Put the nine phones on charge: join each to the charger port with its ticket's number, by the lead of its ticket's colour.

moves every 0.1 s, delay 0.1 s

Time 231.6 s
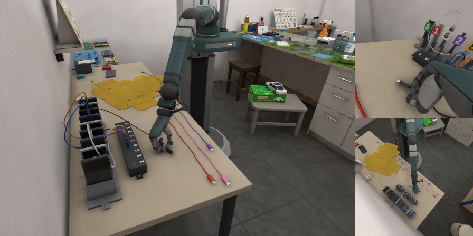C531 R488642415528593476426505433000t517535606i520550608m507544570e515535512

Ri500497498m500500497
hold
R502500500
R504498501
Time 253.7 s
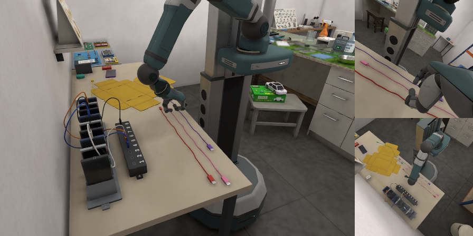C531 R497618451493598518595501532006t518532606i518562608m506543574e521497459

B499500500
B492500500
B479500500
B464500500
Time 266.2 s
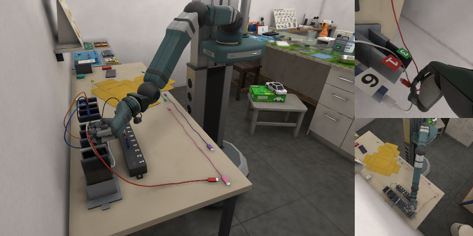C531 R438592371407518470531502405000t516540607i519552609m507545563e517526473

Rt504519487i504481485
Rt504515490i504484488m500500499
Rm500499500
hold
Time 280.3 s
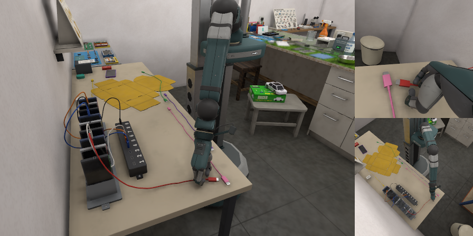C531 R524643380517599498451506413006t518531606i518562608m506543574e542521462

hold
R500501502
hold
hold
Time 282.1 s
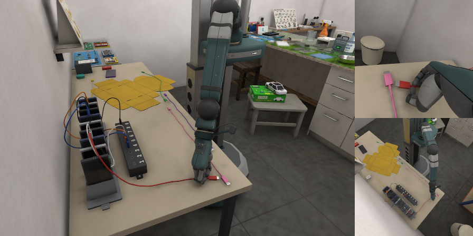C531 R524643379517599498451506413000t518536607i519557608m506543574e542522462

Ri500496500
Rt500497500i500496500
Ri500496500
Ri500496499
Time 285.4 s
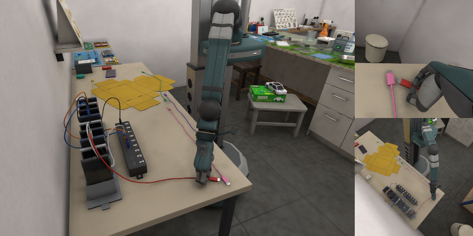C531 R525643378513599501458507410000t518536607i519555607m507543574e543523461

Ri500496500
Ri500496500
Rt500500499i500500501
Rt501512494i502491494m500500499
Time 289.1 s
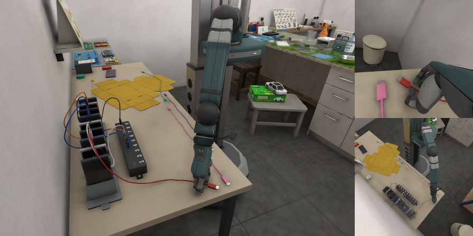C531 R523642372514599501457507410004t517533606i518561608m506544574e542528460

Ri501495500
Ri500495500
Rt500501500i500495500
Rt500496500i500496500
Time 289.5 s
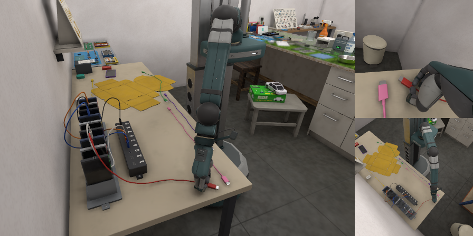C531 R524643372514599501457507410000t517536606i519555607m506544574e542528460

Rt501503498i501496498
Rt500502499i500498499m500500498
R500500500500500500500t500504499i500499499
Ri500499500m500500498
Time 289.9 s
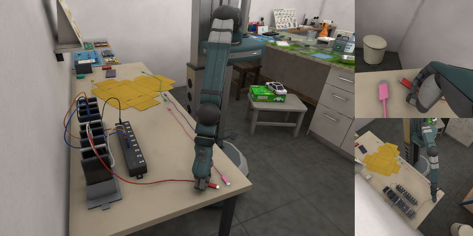C531 R524643372514599501457507410000t518536606i519552607m506544573e542528460

Ri500498500
Rm500500499
Rt500503499m500500499
Rt501504499i501497499m500500499
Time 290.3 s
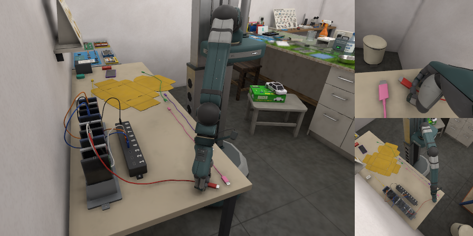C531 R524643372514599501457507410000t517537606i519552607m506544572e542528460

Rm500500499
R500500500
R501499500
R501497500
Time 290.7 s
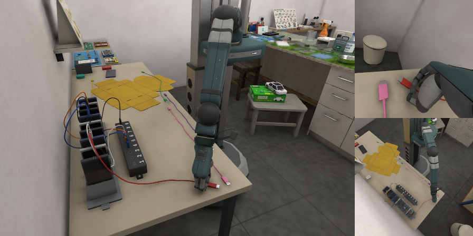C531 R524643372514599501457507410000t518537606i520552608m507544571e542528460

R500494500
R499489500t500505498i500496498m500500499
R499485500
R498481502498496504500t501506497i501494497m500500498
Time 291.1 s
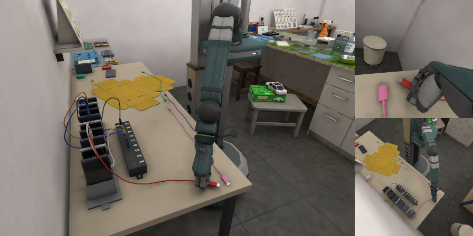C531 R524640372514599501457507410000t518538606i520552608m507544571e543526461

R495476503496491509500
R492471506495487513500t501507496i501493496m500500498
R489468507494485516500
R487468508494485517500t501508496i501492495
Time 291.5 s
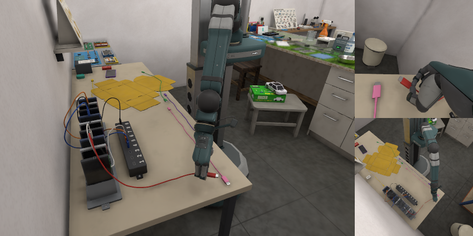C531 R520628373500600495471495405000t518538606i519552608m507544568e542512464

R485470509494486518500t501509495m500500499
R483473510495486519500t501510495i502491494
R481475511495487520500
R478478512495489521500t501511494i501490493m500500498
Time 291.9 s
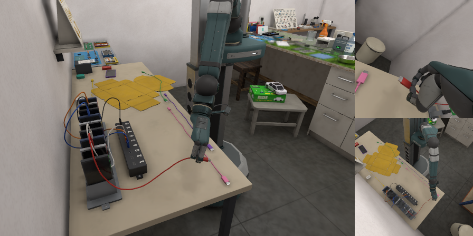C531 R513615377475595483495481402000t517538607i519552608m507544567e541502469

R476481513495490522500
R475485514496491522500t502512493i503489492
R473487515497492523500
R472488515498493524500
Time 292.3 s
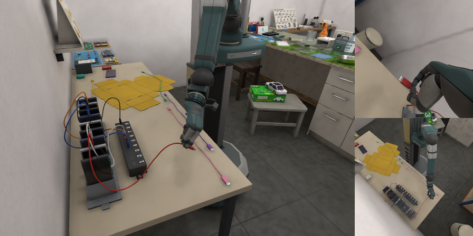C531 R503608381452583472514476404000t517538607i519552608m507544566e539498472

R471488515498494524500t502514492i503487491m500501499
R471489515498496524500
R470490515498497524500
R470490514499497524500t502515491i503486490m500500498
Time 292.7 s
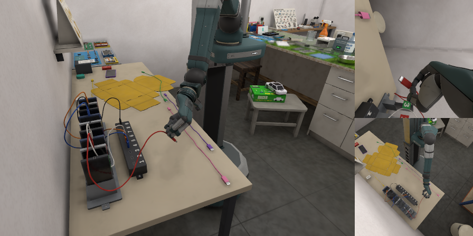C531 R489601387427557463532481407000t517538607i519552608m507545565e534498475

R471491514500498524500
R473491513500499523500
R475492512500500521500
R480494509501501517500
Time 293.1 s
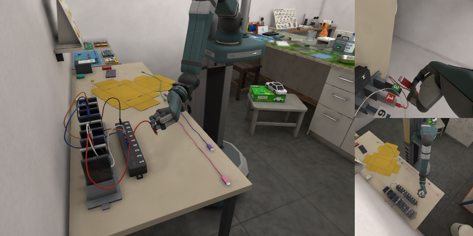C531 R478597392414532461538492408000t517538607i519552608m507545563e530500475

R485496507501501512500
R492497504500501507500
hold
hold
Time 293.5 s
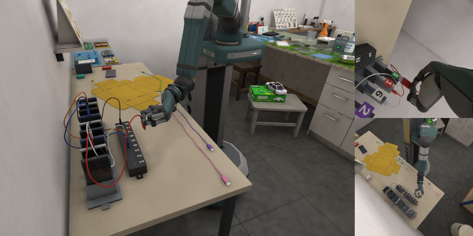C531 R471594395409515462539500408000t517538607i519552608m507545563e527503475

hold
hold
hold
R494513493
R488526486500500501500
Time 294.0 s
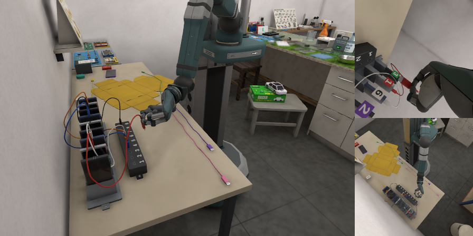C531 R471594395409515462538499408000t517538607i519552608m507545563e526505475

R484536482501501502500t502516490i503485489
R483539482t503519488i504482487
R487537485500500501500t504522485i505480484
R492533489500500501500t504524483i505479482
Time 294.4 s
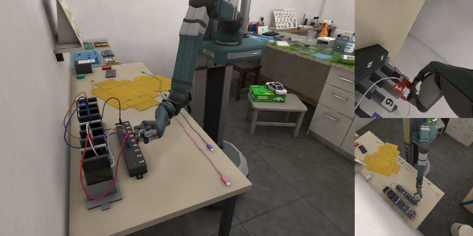C531 R464609387408513463537501407000t517538607i519552608m507545563e522523470

R496525493500500501500t504524482i505478481
R499517497t504525482
R500508499i506477480m500500501
Rt504522484i505479483m500501500
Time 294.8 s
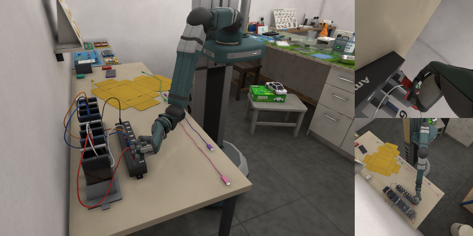C531 R462619385408512463537501407000t517538607i519552609m507545563e521531469

Rt503519487i504482486m500501498
R501500500t502515490i503485489m500501498
Rm500500499
hold
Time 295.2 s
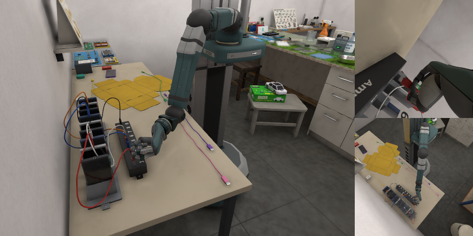C531 R462619385408512463537501407000t517539607i519552609m507546562e521532469

hold
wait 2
R500501499
R500503499
R500504499
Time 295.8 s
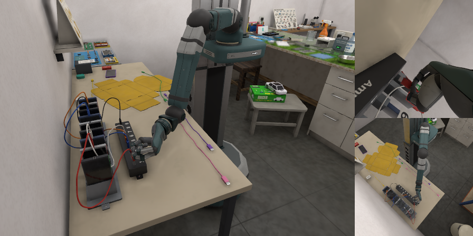C531 R462620385408512463538501407000t517539607i519552609m507545562e521533469

R500504500
R501504500
R501504500
R501504501
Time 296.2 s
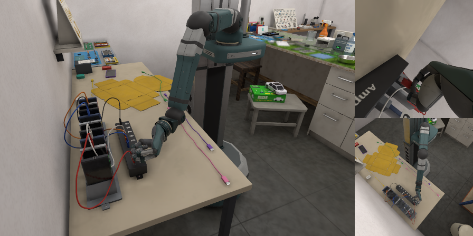C531 R462621384408512463538501407000t517539607i519552609m507545562e521534469

R501504502
hold
Rt503518488i504483487m500500501
Rt503521485i504480484
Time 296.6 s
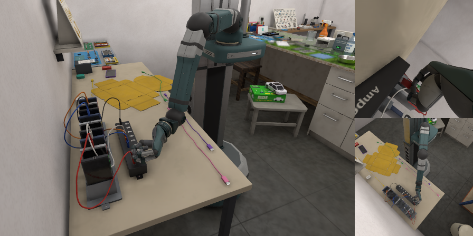C531 R462622385408512463538501407000t517539607i519552609m507545562e521535469

Rt504523483i505478481
R500502500t505527479i506475477
R500504501t506529476i507474474
R501507502
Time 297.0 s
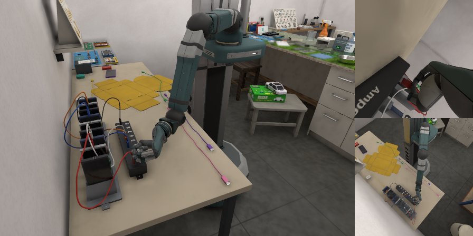C531 R462623385408512463538501407000t517539607i519552609m507545562e521535469

R501509502i507473474
R501511502
R501513502
R501513502
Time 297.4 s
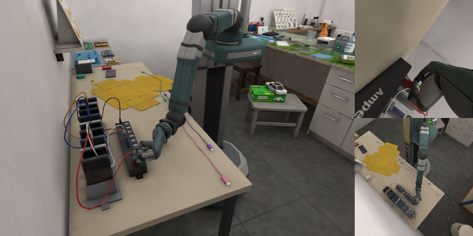C531 R462624385408512463537501407000t516540607i519553609m507545562e521537469

R501513502
hold
hold
R501506501501500500500
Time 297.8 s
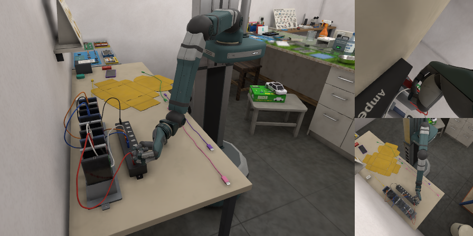C531 R462624385408511463537500407000t516540607i519553609m507545562e521538469

R501501500500500500500
R500500499t505521484i505480482m500500502
Rt503505496i502495493m500498507
Rt501494500i499508498m500497508
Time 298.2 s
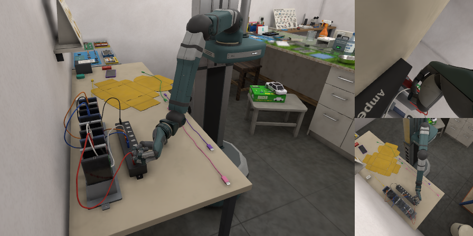C531 R462624385408512463537500407000t516540607i519553609m507545563e521537469

Rt501491500i498510498m499499508
Rt501490501i498510500m499500506
Rt501492501i499505501
Rt501497500i500501501
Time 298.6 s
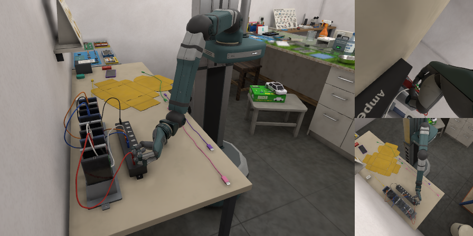C531 R462624385408511463537500407008t518530607i518563607m506543574e521537469

Rt500501500m500500501
R503500501i500499500
R507499504500499500500
R514493511
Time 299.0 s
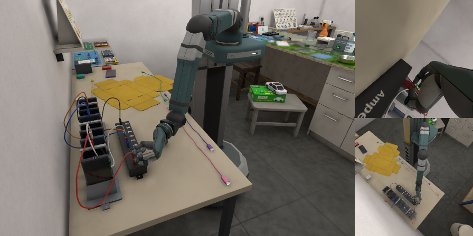C531 R463624386408511462538500407007t518531607i518563608m506543574e521537469

R522488519502498500500t500501500
R525484529509498500500
R524482538517498500500
R518484541523498500500
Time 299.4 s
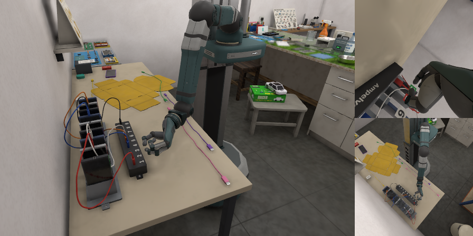C531 R472619395409515461540509409006t518532607i518563608m506543574e523525469

R511487541526498500500
R507489540528497499500
R506489540528496498500
R506489541528495497500
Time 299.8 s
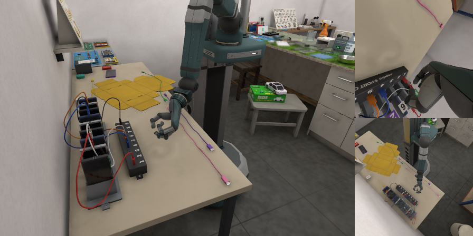C531 R478614415411531466545546423006t518532607i518563608m506543574e527498478

R506490541528494496500
R506492541528493495500
R505493541527492494500
R505496541527491493500
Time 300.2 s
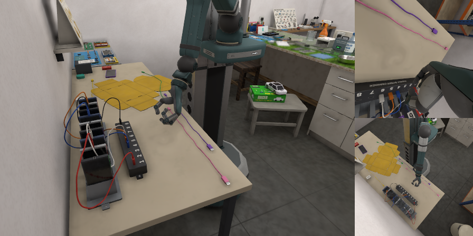C531 R481611430416546472553567448006t518532607i518563608m506543574e529486486

R505498541526491491500
R505502541525491490500
R505504541524490488500
R505508542524490486500
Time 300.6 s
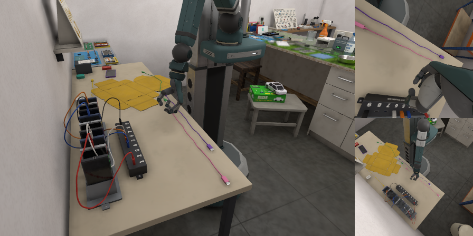C531 R484611448426564481567572483006t518532607i518563608m506543574e530479493

R505511541523490485500
R504514542521490483500
R504516542520491481500
R505517542518491479500
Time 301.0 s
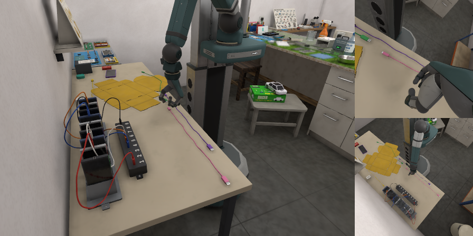C531 R487618469448585497583552519006t518532607i518563608m506543574e522483495

R506517541516492478500
R505516538514494478500
R505515535512495479500
R505512528508497482500
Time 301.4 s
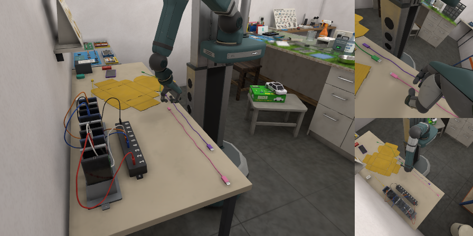C531 R490625486476596512592518536006t518532607i518563608m506543574e511493495

R504509519505498487500
R502505509503499493500
R501502502
hold
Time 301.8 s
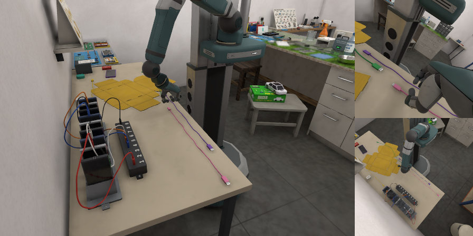C531 R491628492488598516592504539006t518532607i518563608m506543574e506498496

hold
hold
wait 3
R499510504500501500500
R498520507500502500500
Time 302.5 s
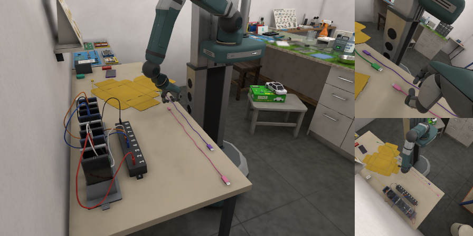C531 R492628492488598517592505538006t518532607i518563608m506543574e506499496

R498525508501503500500
R499525506
R500521503500501500500
R500515501
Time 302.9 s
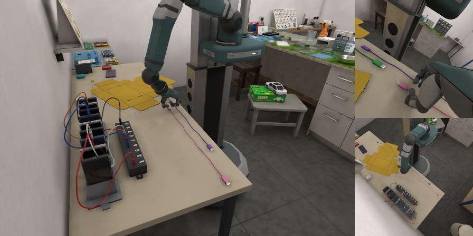C531 R491638495489598518594504535006t518532607i518563608m506543574e502506495

R501510501
R501506500
R500503500
hold
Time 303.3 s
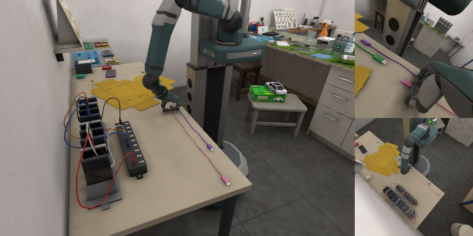C531 R491643495489598518594504535006t518532607i518562607m506543574e501510494

hold
hold
R500501499t499504500i500496501
hold
Rt500504500
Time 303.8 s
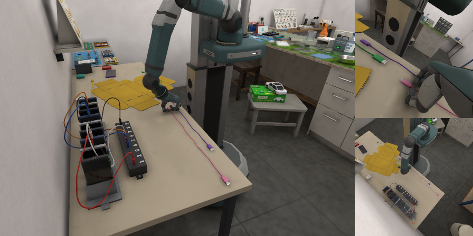C531 R491642495489598518594504535002t517534607i518560608m506543574e501510494

R499501499i500495500
hold
Rt500501499i500495500
Rt500496500i501495500
